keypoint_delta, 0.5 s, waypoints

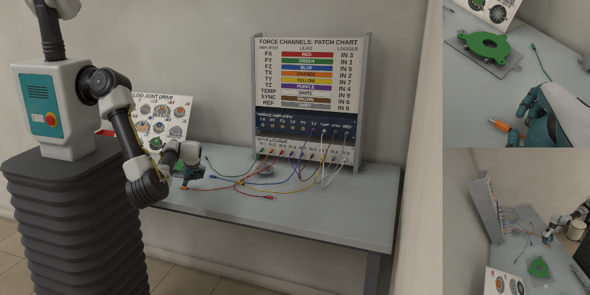R -167 708 1431, -25 97 7, 26 0 97, 10, tips 17 30 106, 18 65 108, 6 44 74, -10 40 66, -21 39 60. Base. Camera 736, -2 36 93, 100 5 0

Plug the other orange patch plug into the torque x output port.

R502532501499500505498500496t500499500i499500500m500500500r500499501l500500500 B500500500
